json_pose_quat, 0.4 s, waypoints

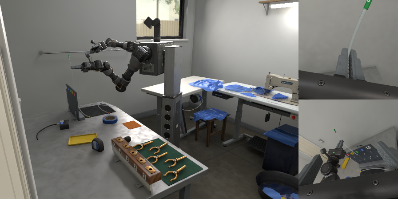R 648 220 479, -8 99 -14, 82 -2 -57, 110. L 493 584 380, 48 88 0, 81 -45 -37, 4. Base. Camera -805 1745 641, 45 -84 -30, -88 -47 0
{"right": {"position": [0.648, 0.220, 0.479], "rotation": [0.594, -0.657, -0.372, -0.277], "gripper": 0.110}, "left": {"position": [0.493, 0.584, 0.380], "rotation": [0.469, -0.665, -0.237, -0.531], "gripper": 0.004}, "base": [0.000, 0.000, 0.000]}

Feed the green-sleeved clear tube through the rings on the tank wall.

{"right": {"position": [0.648, 0.219, 0.479]}, "left": {"position": [0.494, 0.586, 0.376], "rotation": [0.469, -0.665, -0.237, -0.530], "gripper": 0.000}}
